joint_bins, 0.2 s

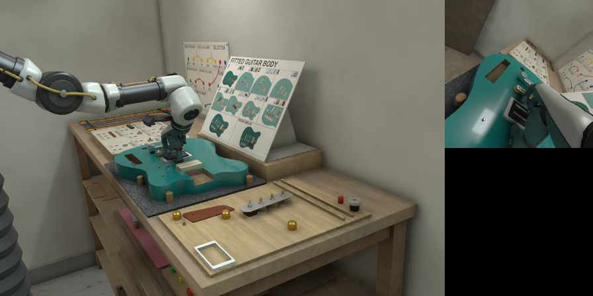R joints 48 4 41 45 -84 -87, 589 -150 890, 5 9 -99, 17 98 10, 30, tips 16 16 108, 16 78 108, 6 45 63, -10 43 56, -22 42 51. Torso joints 457. Base. Camera 20 -1156 1272, 57 76 -30, 78 -62 -7

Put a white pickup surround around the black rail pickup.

128 128 129 128 127 129 84 128 128 128 128 128 128 128 128 128 128 128 128 128 128 128 128 128 128 128
